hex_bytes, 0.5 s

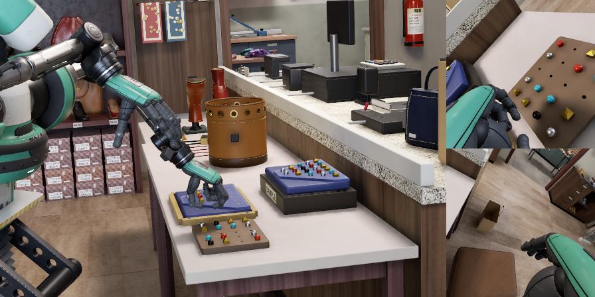R -163 260 1408, 0 100 0, 99 0 -16, 96, tips 15 -12 123, 21 106 124, 4 106 125, -13 107 122, -28 104 102. L -70 539 1875, -2 100 0, -100 -2 10, 11, tips 17 -28 106, 17 -66 107, 7 -43 74, -10 -40 66, -22 -39 59. Camera 590, -1 20 98, 100 6 0

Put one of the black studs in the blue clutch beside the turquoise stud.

7FF7FF800800800800000800800800800800800800800800800800800800800800CE27598077F07FB98CE25800800800800800800800800800800800800800800800
